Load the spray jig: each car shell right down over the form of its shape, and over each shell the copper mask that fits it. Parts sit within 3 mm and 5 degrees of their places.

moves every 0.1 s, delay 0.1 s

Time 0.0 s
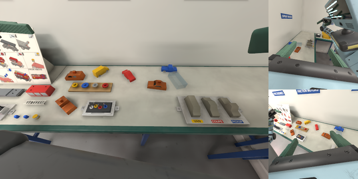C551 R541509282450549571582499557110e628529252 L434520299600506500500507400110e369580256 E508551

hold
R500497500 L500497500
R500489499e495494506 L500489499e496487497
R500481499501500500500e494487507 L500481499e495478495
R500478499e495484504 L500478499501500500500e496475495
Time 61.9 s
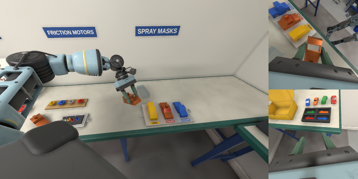C540 R642594155567567532543500410058e547608129 L500591334539579452422500437047e411538325 E530540

L539505489501531500500e570501509
L541506489501529500500
L538508491500520500500
L532508493500511499500
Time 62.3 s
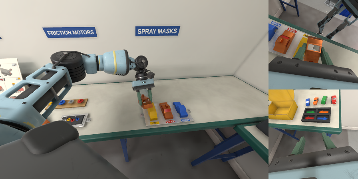C540 R642594155567567532543500410058e547608130 L517593330513579440402500479047e441539330 E530540

L518505496
L506501498
hold
L500500500
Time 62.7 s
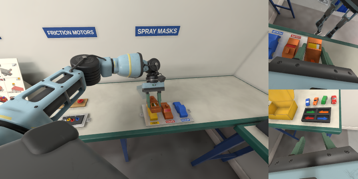C540 R642594155567567532543500410058e547608130 L526595328507579439401500489047e453542328 E530540

L500501500501500500500
L500507498507500501500
L500513496512501501500
L499516497515501501500
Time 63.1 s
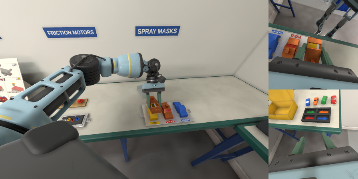C540 R642594155567567532543500410058e547608130 L526597327507581442401500489047e452541328 E530540

L499517499515500501500
L500519500511500501500e501495500
L500520499507500501500e503500500
L500518499e503503500
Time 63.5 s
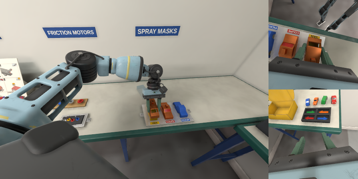C540 R642594155567567532543500410058e547608130 L526604327505591460401501490047e450538329 E530540

L500514499
L500512498
L500510499
L500506499
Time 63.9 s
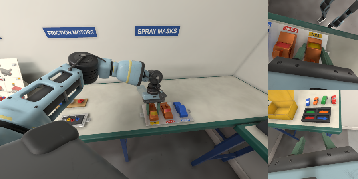C540 R642594155567567532543500410058e547608130 L526611327504593463401500490047e451540328 E530540

hold
hold
L500500501500500500500
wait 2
L500500500
L500500500500500500516
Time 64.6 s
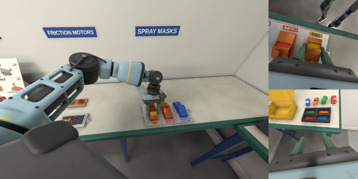C540 R642594155567567532543500410058e547608130 L526611327504593463401500490047e451541329 E530540

hold
hold
hold
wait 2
L500490499
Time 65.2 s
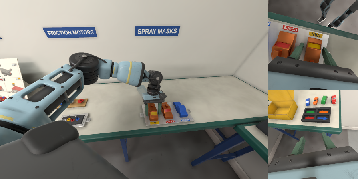C540 R642594155567567532543500410058e547608130 L526611327504593463401500490063e451541329 E530540

L499477499
L497462499
L493454499499498500500
Re500500500 L477462499499495500500e471478500
